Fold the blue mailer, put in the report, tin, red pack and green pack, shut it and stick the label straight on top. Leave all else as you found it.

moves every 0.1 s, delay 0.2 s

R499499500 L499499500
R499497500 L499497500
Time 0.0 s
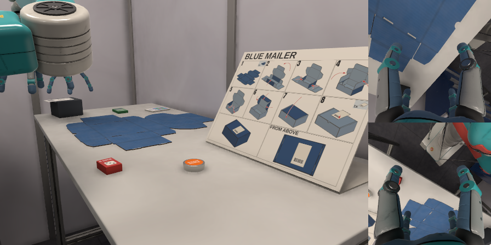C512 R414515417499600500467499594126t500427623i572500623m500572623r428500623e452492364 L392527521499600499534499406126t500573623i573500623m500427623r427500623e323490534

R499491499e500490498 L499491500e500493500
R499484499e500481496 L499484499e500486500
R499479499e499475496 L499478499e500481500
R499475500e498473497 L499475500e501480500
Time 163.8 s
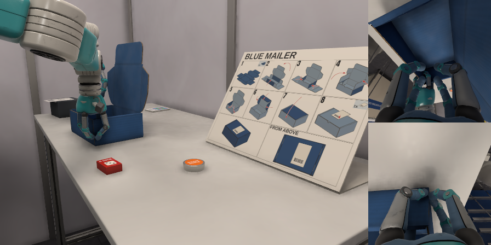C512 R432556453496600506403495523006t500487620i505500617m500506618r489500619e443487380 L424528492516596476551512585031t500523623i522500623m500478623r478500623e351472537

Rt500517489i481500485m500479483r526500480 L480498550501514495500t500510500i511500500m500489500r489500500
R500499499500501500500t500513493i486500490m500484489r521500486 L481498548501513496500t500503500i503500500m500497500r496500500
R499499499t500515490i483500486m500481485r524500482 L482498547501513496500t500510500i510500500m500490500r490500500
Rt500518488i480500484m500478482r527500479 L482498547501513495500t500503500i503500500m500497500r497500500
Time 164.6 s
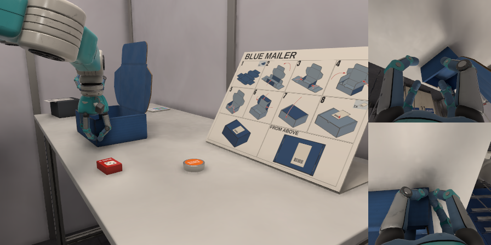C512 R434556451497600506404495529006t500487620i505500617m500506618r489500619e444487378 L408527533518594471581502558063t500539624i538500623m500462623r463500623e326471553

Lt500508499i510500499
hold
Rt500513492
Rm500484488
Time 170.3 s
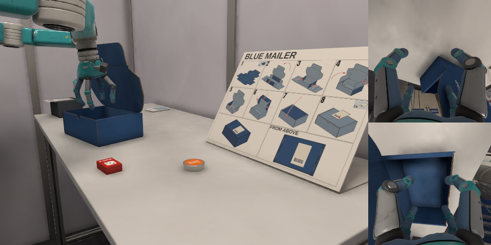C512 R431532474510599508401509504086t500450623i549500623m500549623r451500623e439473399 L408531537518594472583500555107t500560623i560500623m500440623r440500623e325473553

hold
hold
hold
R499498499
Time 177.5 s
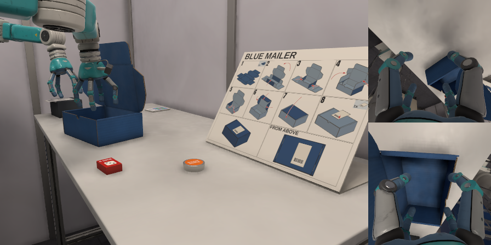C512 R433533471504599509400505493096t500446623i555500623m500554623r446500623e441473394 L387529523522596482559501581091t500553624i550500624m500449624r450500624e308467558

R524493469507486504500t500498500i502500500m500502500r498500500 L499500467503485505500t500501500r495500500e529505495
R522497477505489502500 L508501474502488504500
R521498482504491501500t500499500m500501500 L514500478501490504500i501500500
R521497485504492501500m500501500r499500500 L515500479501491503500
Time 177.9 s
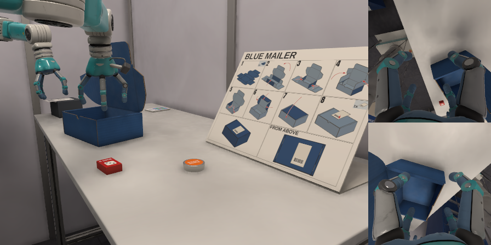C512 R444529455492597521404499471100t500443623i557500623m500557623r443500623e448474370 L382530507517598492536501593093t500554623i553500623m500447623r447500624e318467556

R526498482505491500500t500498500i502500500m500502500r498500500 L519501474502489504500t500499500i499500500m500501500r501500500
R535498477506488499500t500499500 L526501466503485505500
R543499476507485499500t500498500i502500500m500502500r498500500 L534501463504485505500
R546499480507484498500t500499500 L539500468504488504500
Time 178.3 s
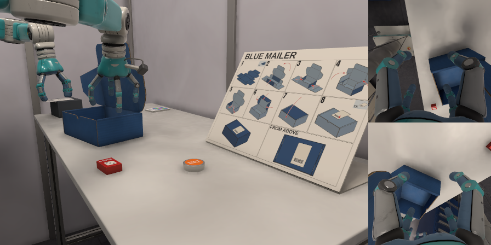C512 R452529449489596526409500460102t500442623i557500623m500557623r442500623e449475363 L388530499513599496523501597093t500553623i553500623m500447623r447500624e330470551

R544499494506486497500t500499500 L541499476503490503500t500498500i496500500m500503500r502500500
R540498512504488497500m500501500 L543498482503492503500t500494500i491500500m500509500r508500500
R535498524503490496500 L542501490502495503500t500500499i501500500m500499500r500500499
R530499529502492496500 L537506501t500502500i503500500m500497500
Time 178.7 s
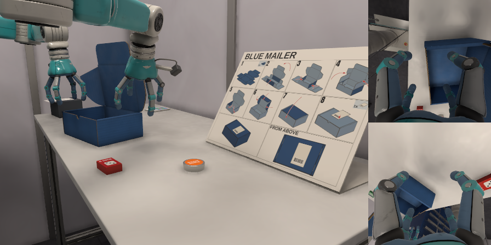C512 R472529441484593532419507441105t500441623i559500623m500559623r441500623e448476359 L405531485506600504504496600091t500552623i552500623m500448623r448500624e352472537

R524499529502493496500i501500500r499500500 L531511508499499500500r496500500
R507498530501495497500 L520525508499499500500
R491499528500497497500 L509541504499500501500
R489499518 L502549500499500501500
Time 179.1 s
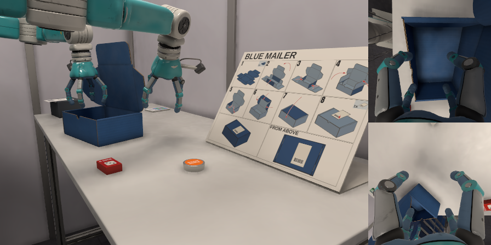C512 R486529454483593534429512431106t500440623i560500624m500560623r440500623e445475385 L423535485502600505499495600090t500552623i551500623m500448623r448500623e362475524

L499548499498500501500
R499498501501500500500 L499535499498500501500
L499520500498500501500
L499510500
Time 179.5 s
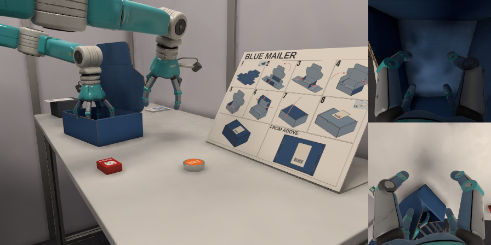C512 R483529461485593533431514429106t500440623i560500624m500560623r440500623e444474388 L424556485499600502499498600091t500552623i552500623m500448623r447500623e363486519

L499507500500500500500
R499499499 L499508499
L499509499
hold
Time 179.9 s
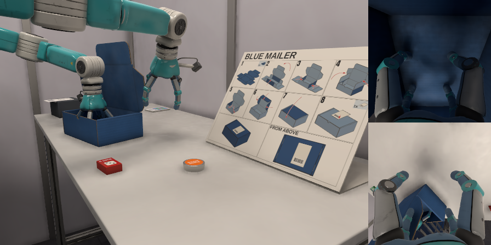C512 R482529461485593534431514429106t500440623i560500624m500560623r440500623e444475388 L424559485499600501499499600091t500552623i552500623m500448623r448500623e362487519

hold
Li500500501
hold
R501499500 Lm500500501
R502499500
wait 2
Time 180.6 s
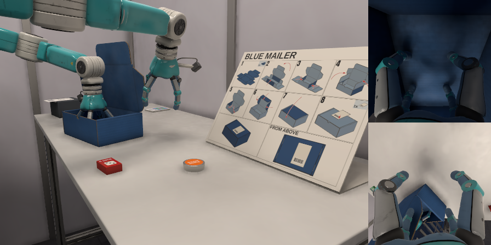C512 R482529461485593534431514429106t500440623i560500624m500560623r440500623e444475388 L424559485499600500499500600091t500552623i552500623m500448623r448500623e362487519

Li500500501
hold
R496501496
R486505488 Lm500500501
R479508483499500501500 L498510499
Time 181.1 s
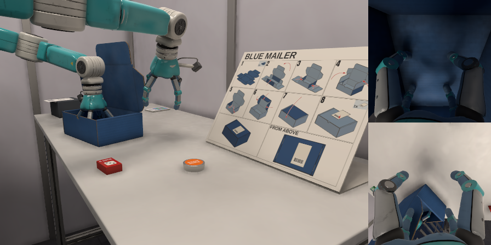C512 R482529461485593534431514429106t500440623i560500624m500560623r440500623e444475388 L424559485499600500500500600091t500552623i552500623m500448623r448500623e362487519

R476509484497500503500
R474509490496500504500
R471508497495500505500
R471505504495499506500
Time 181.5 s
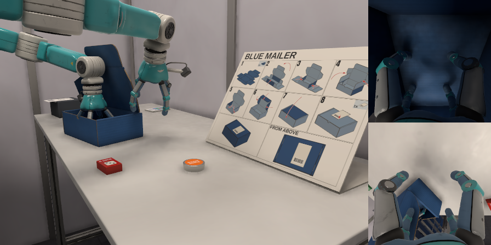C512 R472533454482594531430510429106t500440623i560500624m500560623r442500624e447478375 L424559485499600500500500600091t500552623i552500623m500448623r448500623e362487519

R471501514495498505500 Li499500501
R478495523496499503500r495500499 L498510500m500500502
R487490528r494500499
R495488529
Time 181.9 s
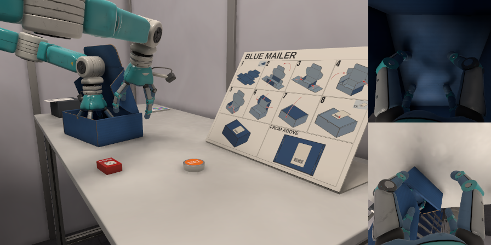C512 R462534457477594525430501429106t500440623i560500624m500560623r444500624e446479377 L424559485499600500500500600091t500552623i552500623m500448623r448500623e362487519

R502487529r493500498 Li499500501m500500501r499500501
R509489528r493500498
R514491525
R515493521r494500499 L498510500r499500501
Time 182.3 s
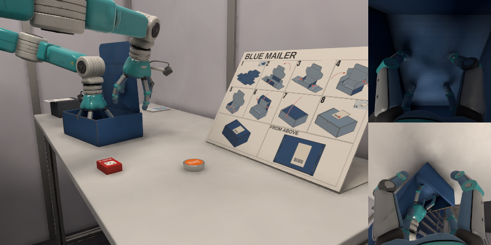C512 R460529469476594524430500429106t500440623i560500624m500560623r442500623e443476390 L424559485499600499500501600091t500552623i552500623m500448624r448500623e362487519

R509496504
R500500485
R498503471r498500500
R504504466501500500500r501500500
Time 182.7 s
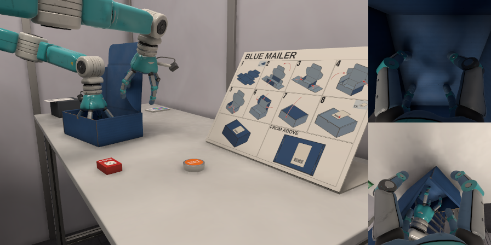C512 R464527474476594524430500428106t500440623i560500624m500560623r436500622e437472403 L424559485499600499500501600091t500552623i552500623m500448624r448500623e362487519

R515504462
R527503463501500499500r502500500
R534501467502500498500r503500501 Lr498500500
R526500479 Lm500499500
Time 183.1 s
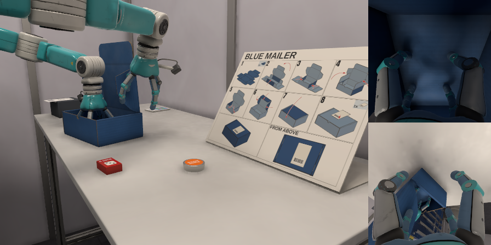C512 R470529457477594525430502429106t500440623i560500624m500560623r437500622e446475381 L424559485499600500500500600091t500552623i552500623m500448624r448500624e362487519

R511500491
R502500499500500500500
Rr501500500
hold
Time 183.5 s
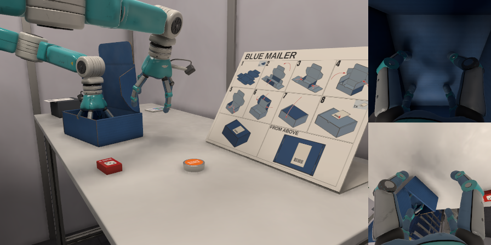C512 R476529451478594527430504429106t500440623i560500624m500560623r439500623e447475378 L424559485499600500500500600091t500552623i552500623m500448623r448500623e362487519

hold
hold
R500500501
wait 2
R494499486498507499500t500501500i499500500m500499500r501500500 L505501498504500497500
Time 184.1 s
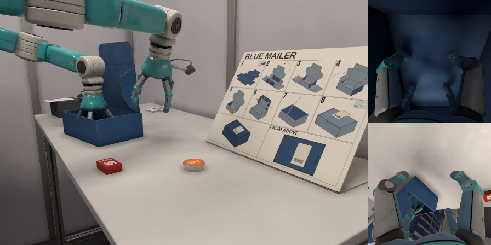C512 R476529452478594527430504429106t500440623i560500624m500560623r440500623e447475378 L424559485499600500500500600091t500552623i552500623m500448623r448500623e363487518

R486498471495514499500t500504501i495500501m500494501r506500501 L513492497506499494500
R482498463494517500500t500515500i478500500m500478500r522500500 L519488501508499491500i497500500
R481497464494517500500t500504500i497500500m500496500r504500500 L518487507509500490500m500501500r501500500
R480496466494517500500i501500499m500501499r499500499 L516491513509500491500i500500499
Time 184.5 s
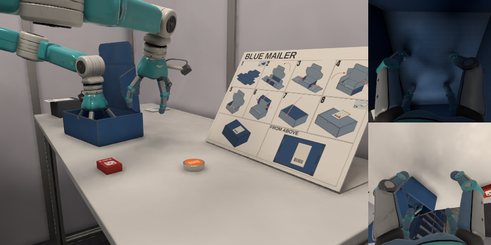C512 R474529446482595525423502436103t500442624i559500624m500558623r441500623e448475369 L427558485503600504499496600092t500552623i553500624m500447623r447500623e364486517

R481497466494517499500i499500499m500500499r500500499 L515496515507500493500
R481498464494517500500t500505500i486500499m500487499r514500499 L513498511504501495500
R482498466494516500500t500504500i499500500m500499500r501500500 L509498508502502498500
R484497472495513500500 L507498506501503499500
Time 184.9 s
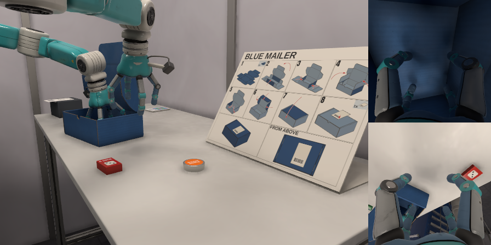C512 R466528431489597521409499458091t500446624i551500624m500551623r449500623e448471351 L435555490515598516498484599091t500552623i551500623m500448623r447500623e365483516

R488497478496511500500t500501500i505500500m500505500r495500500 L506498504500503500500
R490498480497510500500 L506499503500503500500
R489498480496509500500t500502500i498500500m500498500r502500500 L507499504500503500500
R486498475495512500500t500503500i495500500m500494500r506500500 L511499506500505500500
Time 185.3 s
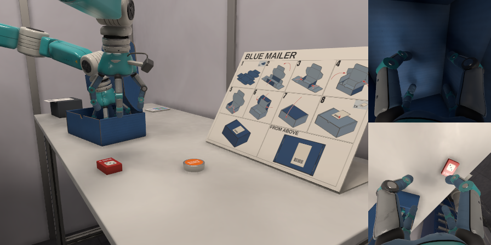C512 R459528417494599515402497480085t500450624i549500624m500548623r452500623e446467338 L439555493517597517502483598091t500552623i552500623m500448623r448500623e366483514

R483497469495515499500t500510499i484500498m500483498r516500498 L515498509500507500500
R482497465494516499500t500501500i498500500m500497500r503500500 L517498510500508499500
R482497465494517500500t500511498i485500497m500485497r515500497 L517499510500508499500
R482498466494517500500t500501500i503500501m500504501r496500501 L515499509500507500500
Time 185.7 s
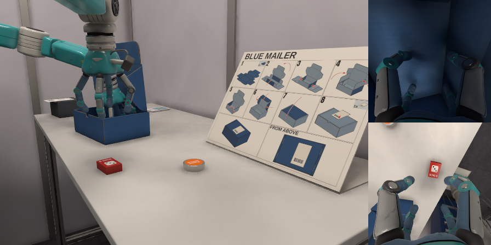C512 R454527407497599510400498496074t500455623i543500623m500542623r458500623e443465331 L443555496518597515509483598091t500552623i552500623m500448623r448500623e368483511

R483498468494515499500i504500500 L513499508500506500500
R489498479496510499500i507500501 L510498505500505499500
Rr497500500 L506498504501503500500
hold
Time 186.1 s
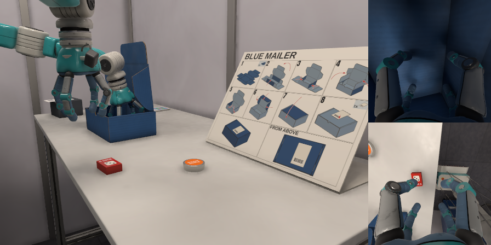C512 R447526392500600501402500521066t500459623i539500623m500538623r461500623e438460321 L450555500520597513519483597091t500552623i552500623m500448623r448500623e370484504

hold
L499499500500500499500
L499499500
hold
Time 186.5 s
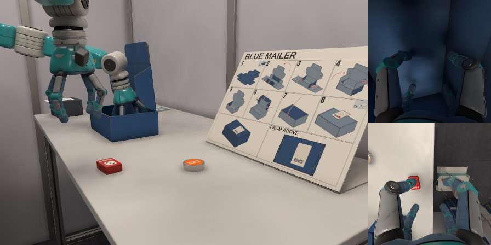C512 R446526391500600500403500524070t500458623i542500623m500542623r458500623e437460320 L452555501520597513522483596091t500552623i552500623m500448623r448500623e371484500

hold
hold
R498498499 L499498499
L499497498
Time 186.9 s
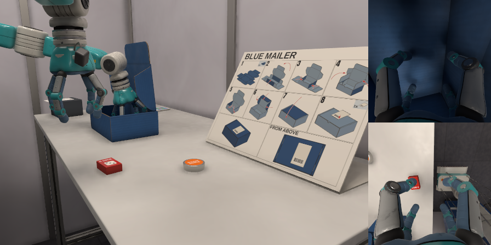C512 R446526391500600500403500524070t500458623i542500623m500542623r458500623e438460320 L452555501521597513522483596091t500552623i552500623m500448623r448500623e371484501

hold
hold
L499499500
hold
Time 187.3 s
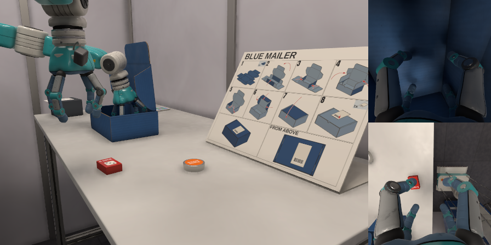C512 R446526391500600500403500524070t500458623i542500623m500542623r458500623e437460320 L452554500521597513522483596091t500552623i552500623m500448623r448500623e371484501

L493494497499500501500
L482484493498499503500
L474476491497498505500
L475466490497499505500
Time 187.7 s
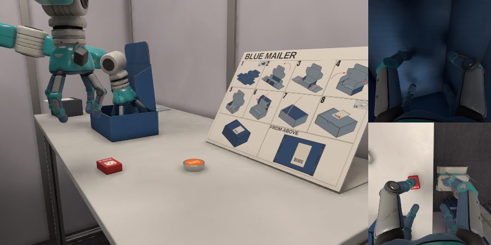C512 R446526390500600500403500524070t500458623i542500623m500542623r458500623e437460320 L451554500520597512522483596091t500552623i552500623m500448623r448500623e371483503

L479458490498499504500
L479457492498499503500
L475464496497497503500t500501500i501500500m500499500r499500500
L467477503497494504500
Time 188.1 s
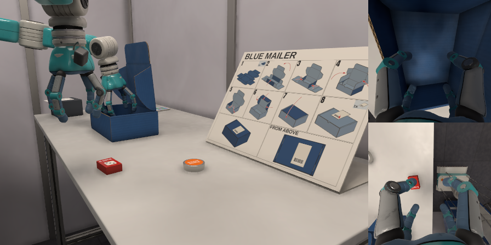C512 R446526390500600500403500524070t500458623i542500623m500542623r458500623e437460320 L440538495514599509521488597091t500552623i552500623m500448623r448500623e366473519

L459489510497491504500t500503500i503500500m500498500r498500500
L455496516496489503500m500498500
L457498521496488503500t500504500i504500500m500496500r496500500
L463498529497488503500
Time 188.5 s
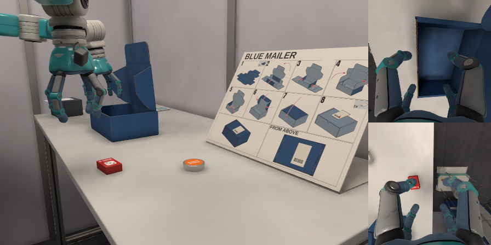C512 R446526390500600500403500524070t500458623i542500623m500542623r458500623e437460320 L428530497509599506513493599093t500553623i553500623m500447623r447500623e359470529

L468497536498489502500t500503500i503500500m500497500r496500500
L470497543499489501500t500503500i504500500m500496500r496500500
L470497546499488501500e463493524
L473497545499488501500t500504500i505500500m500495500r496500500e465492520
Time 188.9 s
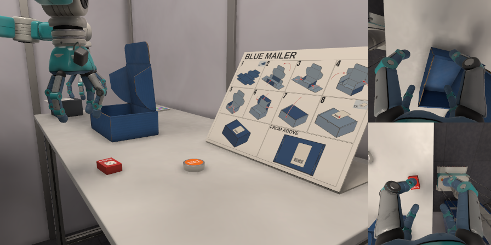C512 R446526390500600500403500524070t500458623i542500623m500542623r458500623e437460320 L411530509505600503496497600100t500557623i557500623m500443623r443500624e345470543

L477497543499488501500i503500500
L487497545499489501500t500505500i505500500m500495500r495500500
L497497547499489501500i503500500m500497500
L504497548499489501500t500504500i504500500m500496500r495500500
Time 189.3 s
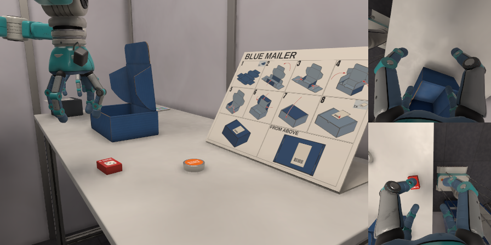C512 R446526390500600500403500524070t500458623i542500623m500542623r458500623e437460320 L400529529503600502478498597110t500561624i562500623m500438624r439500624e330467552

L508497549499489501500i503500500
L510497549500490501500t500504500i504500500m500496500r496500500
L510497548500490501500i503500500
L510497548500489501500t500504500i504500500m500496500r497500500
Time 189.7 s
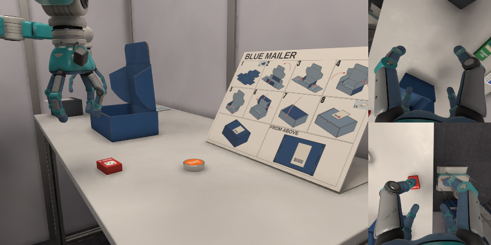C512 R446526390500600500403500524070t500458623i542500623m500542623r458500623e437460320 L401528550502600501462500592119t500567623i566500623m500434624r433500624e327467553

L509497546500490501500
L505497528500494500500
L501498509
hold
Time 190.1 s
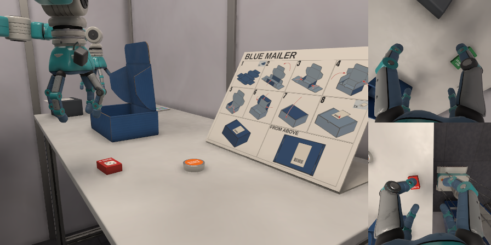C512 R446526391500600500403500524070t500458623i542500623m500542623r458500623e437460320 L405528571500600500448500586126t500571623i571500623m500429623r429500623e336468548

hold
hold
L499499499 B501500500
L498499498 B502500501
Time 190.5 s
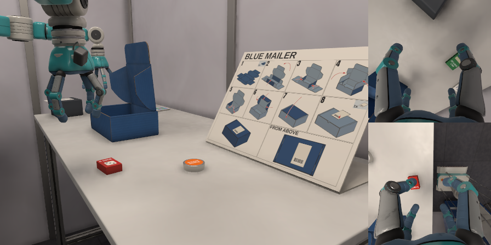C512 R446526390500600500403500524070t500458623i542500623m500542623r458500623e437460320 L405528573500600500447500585126t500572623i572500623m500428623r429500624e338468548

L497499497 B504500502
R500499502500499500500 L495499496 B506500504
R500499503 L494499495 B507500506
R500498503 L493499494 B508500507
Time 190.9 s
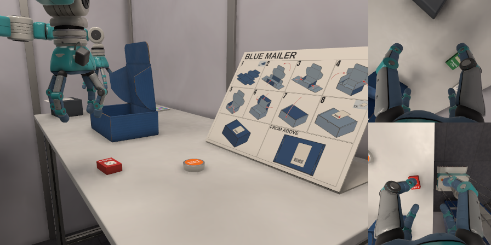C512 R447526391500600500403500524070t500458623i542500623m500542623r458500623e439460321 L406528573500600500447500585126t500572623i572500623m500428623r429500624e337468550

R499498501 L492497492 B510500507
R499498501 L494497491500501500500 B511501508
R499499501500499500500 L496499490 B512501508
R499499501 L495499490500501500500 B514501507
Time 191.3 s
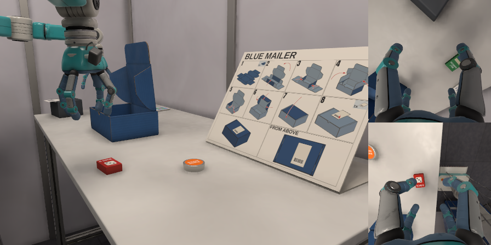C512 R450526396500600500402500522070t500458623i542500623m500542623r458500623e443460325 L404528573500600500445500584126t500572623i572500623m500428623r429500624e334467553

R498499500500500500500 L495498488500502500500 B515502507
L495499487500502500500 B515502507
L495499487500502500500 B515503506
L496498486500502500500 B516503505
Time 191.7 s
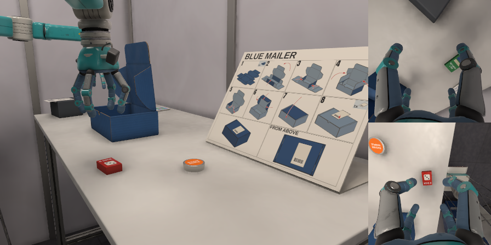C512 R456526403500600500402500518070t500458623i542500623m500542623r458500623e451460331 L403528574500600500445500584126t500572623i572500623m500428623r429500624e332467557

L496498486500502500500 B517504504
R499499499 L497499486499502500500 B517504504
R498499498500501500500 L497499485499503500500 B516504502
L497498485500503500500 B516505501
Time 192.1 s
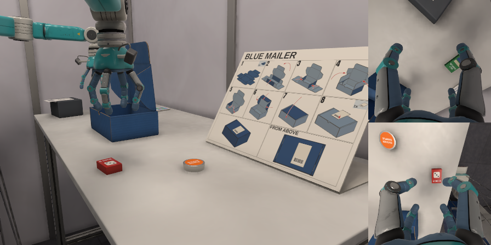C512 R462526410500600500401500515070t500458623i542500623m500542623r458500623e460460339 L402528574500600501445499583126t500572623i572500623m500428623r429500624e331466561

R498498498 L496498485 B516505502
L496499487500501500500 B516505501
R499498499 L496499488500502500500 B515506500
L496498488500502500500 B514506500
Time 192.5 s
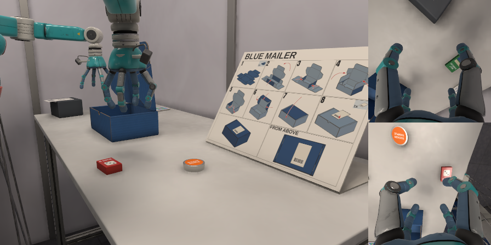C512 R468526417500600500401500513070t500458623i542500623m500542623r458500623e469460346 L403528573500600500445500584126t500572623i572500623m500428623r429500624e331466565

R498498498 L497498488500502500500 B513506499
R498499499 L497498490500502500500 B512507499
L497499491 B511507500
R499499500 L496499493 B510507499
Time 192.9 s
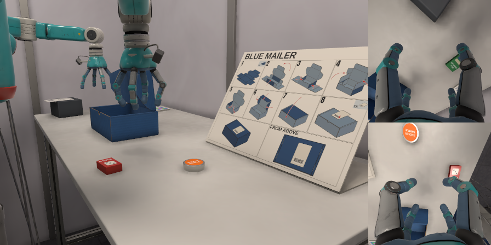C512 R473526423500600500401500511070t500458623i542500623m500542623r458500623e476460353 L404528573500600500446500584126t500572623i572500623m500428623r429500624e332466569

L497498493500501500500 B508507499
L498498494 B506507499
L498498496 B505507500
R499499501 L497499498 B504507501
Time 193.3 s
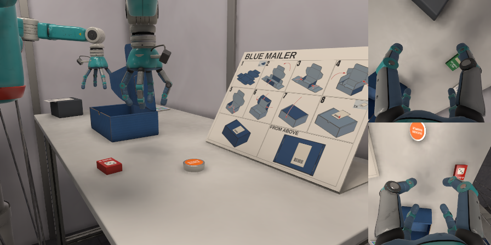C512 R476526426500600500400500510070t500458623i542500623m500542623r458500623e479460355 L405528573500600500446500584126t500572623i572500623m500428623r429500624e332466571

hold
L498499501 B501507500
R499498498 L498498502 B501507499
R499498498 L498498501 B501507497
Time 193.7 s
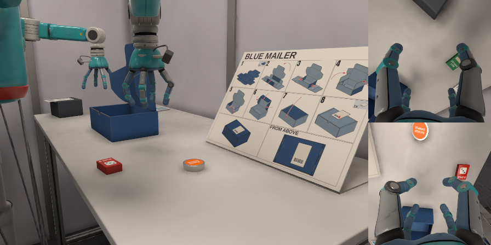C512 R477526428500600500401500510070t500458623i542500623m500542623r458500623e480460356 L405528573500600500447500585126t500572623i572500623m500428623r429500624e333466572

R499499497500501500500 L498499501500499500500 B501507495
R499499496 L497499500 B501507494
R499498495 L495498500 B500507492
R499498496500501500500 L494498500500499500500 B500506491
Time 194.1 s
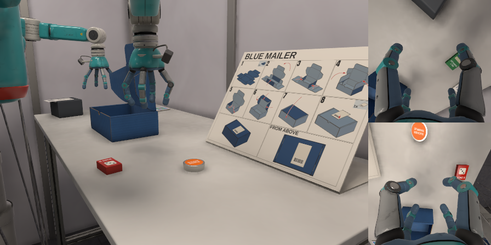C512 R477526427500600500401500511070t500458623i542500623m500542623r458500623e479460355 L406528573500600500447500585126t500572623i572500623m500428623r429500624e333466572

R499499497 L493498501500498500500 B501506491
R500499498 L491499503500498500500 B501506489
R500499496 L491499502 B501505486
R499498495501501500500 L490498501500498500500 B501505486
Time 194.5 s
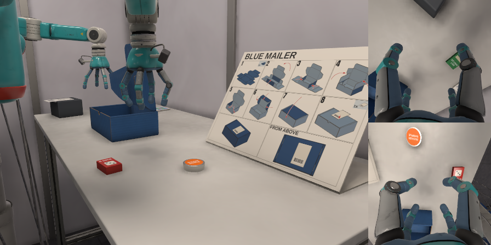C512 R476526422500600500401500515070t500458623i542500623m500542623r458500623e476460351 L406528573500600500447500585126t500572623i572500623m500428623r429500624e334465573

R499498496 L489498503500497500500 B500504485
R499499496 L487499504500497500500 B500504484
R499499496 L485499504500497500500 B501503484
R500499496 L485499504500497500500 B501502482
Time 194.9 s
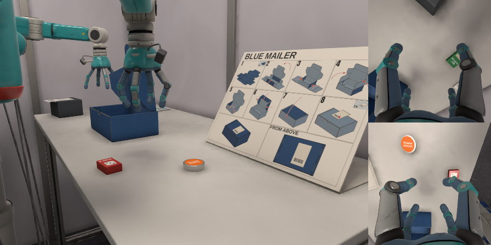C512 R476526416500600501402500520070t500458623i542500623m500542623r458500623e471459345 L408528572500600500448500586126t500572623i572500623m500428623r429500624e336465575

R500499496500501500500 L486498504500497500500 B500502480
R499499495 L484498503500497500500 B500501479
R499498496 L482498504500496500500 B500500479
R500498497 L481499505500496500500 B500499478
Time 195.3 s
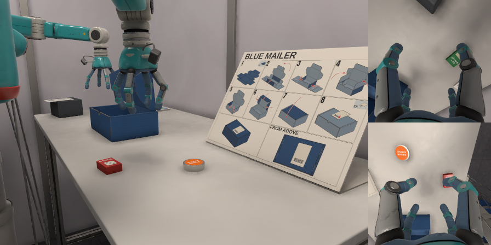C512 R474526409500600501403500526070t500458623i542500623m500542623r458500623e465458338 L409528572500600500449500586126t500572623i572500623m500428623r429500624e337464578

R501499497500501500500 L481499505500496500500 B501498478
R500499497 L480499506500496500500 B501497477
R500499497 L480499506500496500500 B500497476
R499498496 L479498506500496500500 B500496475
